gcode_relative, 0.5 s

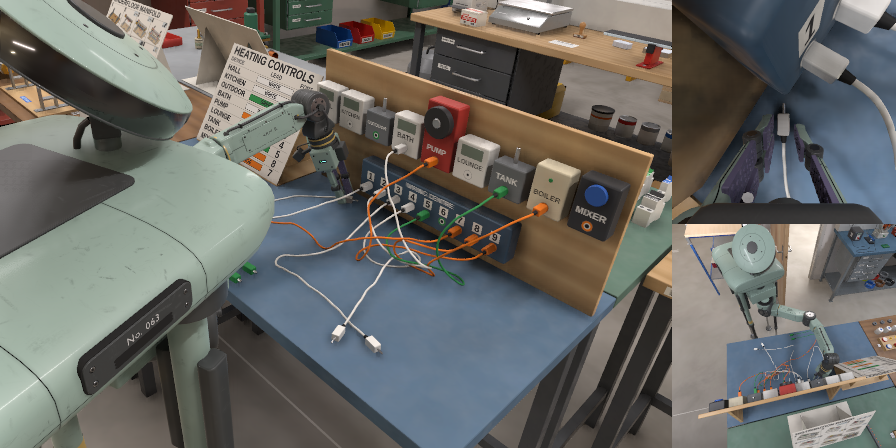R 893 46 874, 21 -29 -93, -96 -24 -14, 26. Base. Camera -258 -466 1558, 78 35 -52, 44 -90 5

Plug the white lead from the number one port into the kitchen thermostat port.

G91 G1 X0.0 Y0.0 Z-0.4 A0.0 B0.0 C0.0 S0.0
